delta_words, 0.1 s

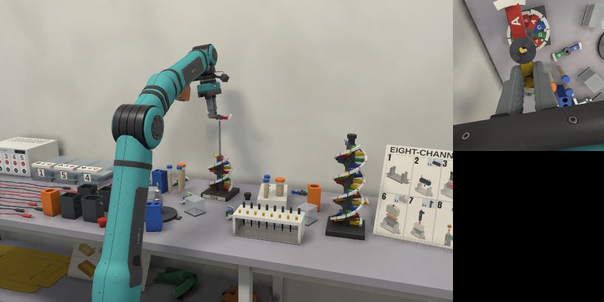R -55 258 1580, 14 99 -7, -42 -1 -91, 13. Base. Camera 590, 0 25 97, 100 1 0

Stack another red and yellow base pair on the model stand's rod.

R down 3 away 1 close 13 B500500500
